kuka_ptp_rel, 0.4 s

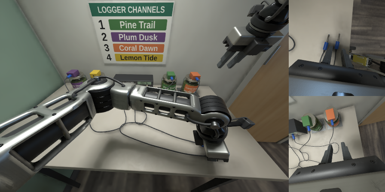R joints 113 55 -85 96 -90 94 40, 505 -281 1094, 40 0 -92, 2 -100 0, 28. L joints 82 -11 -91 92 -100 69 6, 278 -217 865, -5 -37 -93, -99 14 -1, 28. Torso joints 345. Base. Camera 126 6 1229, 78 5 -63, 6 -100 0

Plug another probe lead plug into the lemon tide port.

L: PTP_REL {A1 -2.75, A2 -1.76, A3 -2.53, A4 -3.52, A5 -1.37, A6 -2.39, A7 -1.88}
